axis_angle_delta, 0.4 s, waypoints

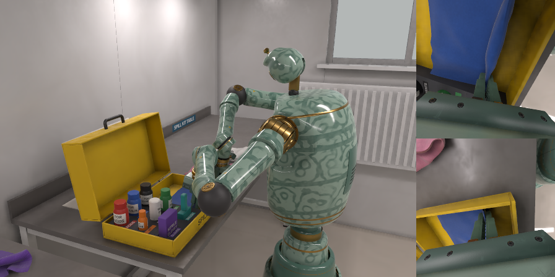R 357 121 37, 21 1 -98, -98 -3 -21, 4. L 354 283 34, 20 0 -98, -98 -4 -20, 5. Base. Camera -232 1322 667, 43 -85 -30, -89 -45 -1

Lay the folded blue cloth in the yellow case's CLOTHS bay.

right position: -0.1 0.0 -0.1; rotation: -0.65 0.44 0.61 0.1; gripper: 0.0
left position: -0.1 0.0 -0.1; rotation: 0.75 -0.11 0.66 0.1; gripper: 0.2
